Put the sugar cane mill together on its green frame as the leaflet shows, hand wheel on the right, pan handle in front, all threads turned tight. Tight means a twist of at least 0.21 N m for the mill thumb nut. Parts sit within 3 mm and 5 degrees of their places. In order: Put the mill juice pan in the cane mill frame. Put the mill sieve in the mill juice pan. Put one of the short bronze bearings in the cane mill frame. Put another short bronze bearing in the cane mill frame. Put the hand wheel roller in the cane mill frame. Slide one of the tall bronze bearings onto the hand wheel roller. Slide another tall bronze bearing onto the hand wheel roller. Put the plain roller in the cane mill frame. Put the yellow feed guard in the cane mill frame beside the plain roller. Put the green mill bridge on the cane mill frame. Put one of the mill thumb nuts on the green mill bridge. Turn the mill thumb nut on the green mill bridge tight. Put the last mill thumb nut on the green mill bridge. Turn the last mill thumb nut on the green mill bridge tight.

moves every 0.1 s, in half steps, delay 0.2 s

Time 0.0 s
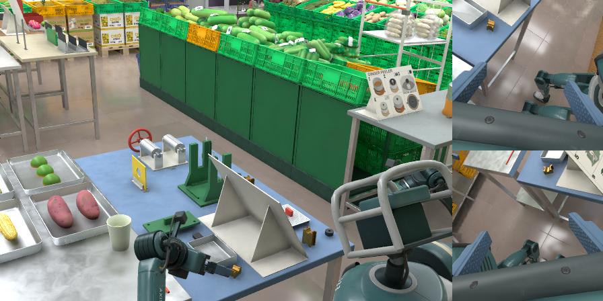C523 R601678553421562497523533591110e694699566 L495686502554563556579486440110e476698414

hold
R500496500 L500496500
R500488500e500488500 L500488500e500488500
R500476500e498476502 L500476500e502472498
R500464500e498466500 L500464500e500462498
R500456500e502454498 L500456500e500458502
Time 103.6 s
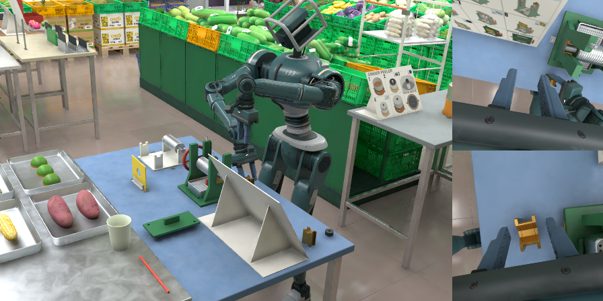C523 R533742726528590467424500435052e489669810 L520676681501600500445501583031e592634695

R500500500502500500460
R500500500502500500460
R500500500500500500460
R500500500498500500464
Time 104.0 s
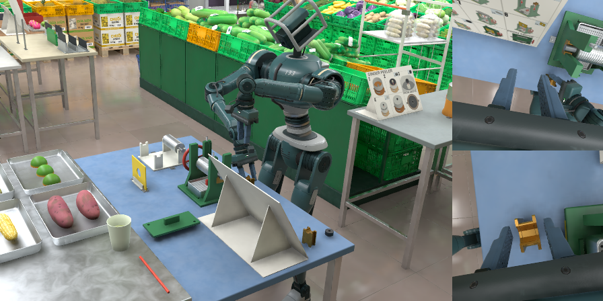C523 R533742726528591468424500435041e489670810 L520676681501600500445501583031e592634695

hold
hold
R500498500
R500476500
R500456500
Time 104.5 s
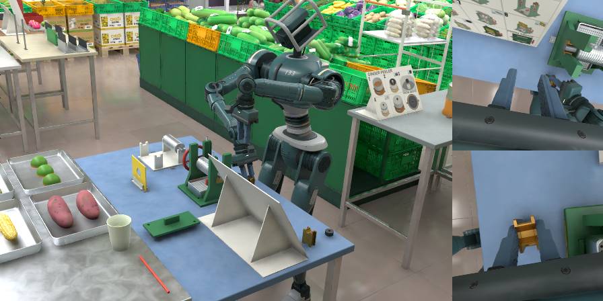C523 R533742726527590467424500435025e489670810 L520676681501600500445501583031e592634695

R500464498500500500500
R500486500e498486498
hold
hold
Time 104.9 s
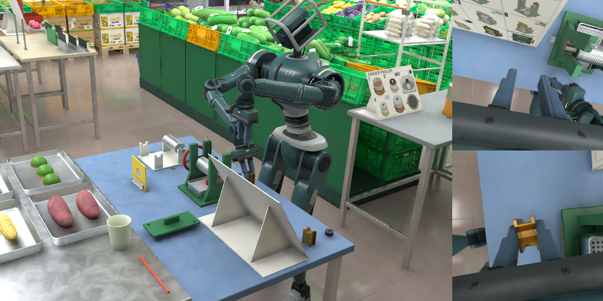C523 R533736726527591468424500436025e488666810 L520676681501600500445501583031e592634695

R488464500500520500500
R474430503500542500500
R466416503498548500500
R468420503498548500500
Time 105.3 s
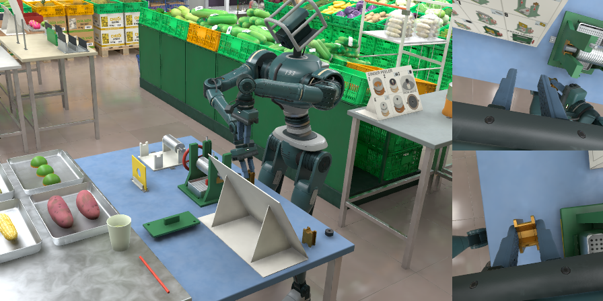C523 R532733726525591466420500440025e487663810 L520676681501600500445501583031e592634695

R468420503500548500500
R468420505500548500500
R466422505500550500500
R464426505500550498500
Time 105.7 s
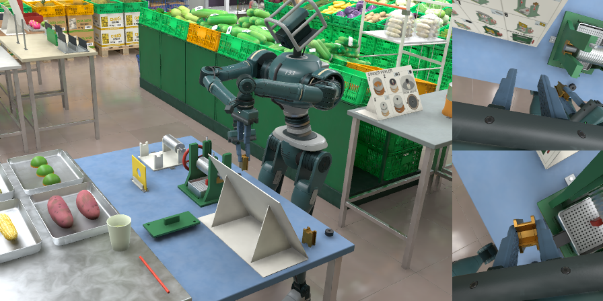C523 R524716727511590459404500474025e482650814 L520676681501600500445501583031e592634695

R458434507500548498500
R450442510500548500500
R442450512500548500500e500460512
R436456514500548500500e500464512
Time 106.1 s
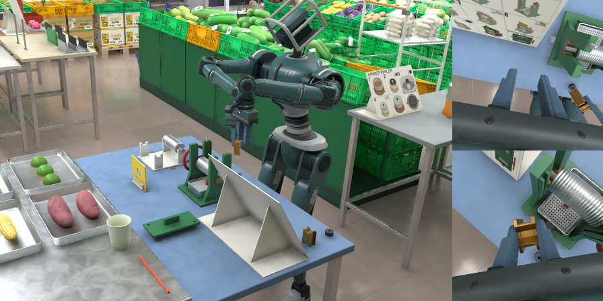C523 R516700728495591458401500511025e482639816 L520676681501600500445501583031e592634695

R431468516500548500500e498472514
R423476519500548500500e496482514
R419480521500548500500
R417482521500548500500
